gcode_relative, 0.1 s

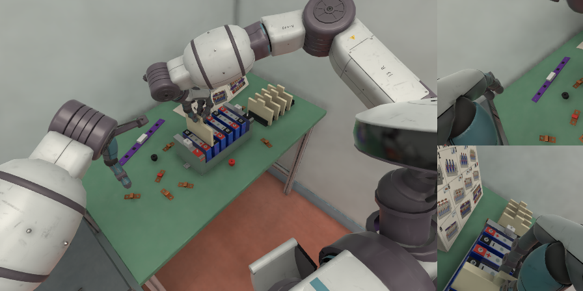R 747 62 229, 2 -4 -100, 22 -97 4, 7, tips 22 44 153, 34 70 155, 9 72 154. L 600 381 329, 1 0 -100, -99 -15 -1, 119, tips 21 36 139, 30 -151 139, 6 -151 140. Base. Camera 101 331 850, 58 -32 -75, -50 -87 -2

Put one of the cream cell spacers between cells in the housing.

T1 G91 G1 X-0.1 Y0.0 Z-3.8 A0.0 B0.0 C0.0 S0.0
